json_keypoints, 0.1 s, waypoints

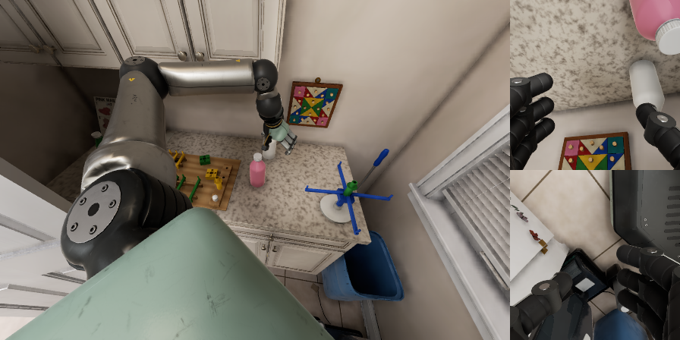R 60 -327 559, -1 0 -100, 0 100 0, 40, tips 0 -30 145, 23 28 146, 0 28 146, -23 28 146. L 567 370 1218, 42 6 -91, -20 98 -3, 74, tips 0 47 145, 23 -45 147, 0 -45 147, -23 -45 147. Base. Head 45 48. Camera 109 57 1665, 47 47 -74, 70 -71 0
{"right": {"points": [61.2, -326.1, 678.9, 59.7, -356.5, 559.1, 59.6, -296.8, 558.8], "thumb": [0.0, -29.9, 144.8], "index": [23.0, 27.6, 146.4], "middle": [0.0, 27.6, 146.4], "ring": [-23.0, 27.6, 146.4]}, "left": {"points": [516.9, 363.0, 1326.6, 557.8, 415.7, 1216.3, 576.1, 323.6, 1219.1], "thumb": [0.0, 46.8, 145.0], "index": [23.0, -44.9, 146.7], "middle": [0.0, -44.8, 146.8], "ring": [-23.0, -44.8, 146.8]}, "base": [0.0, 0.0, 0.000], "head": [0.780, 0.838]}

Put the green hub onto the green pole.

{"right": {"points": [59.7, -327.3, 678.2, 59.6, -357.5, 558.2, 59.7, -297.4, 558.2], "thumb": [0.0, -29.8, 144.9], "index": [23.0, 27.9, 146.5], "middle": [0.0, 27.9, 146.5], "ring": [-23.0, 27.9, 146.5]}, "left": {"points": [482.0, 446.1, 1319.8, 512.6, 507.6, 1210.4, 548.7, 419.2, 1212.5], "thumb": [0.0, 47.0, 144.8], "middle": [0.0, -45.2, 146.8], "ring": [-23.0, -45.2, 146.8]}, "base": [0.7, 0.4, 0.000], "head": [0.778, 0.838]}
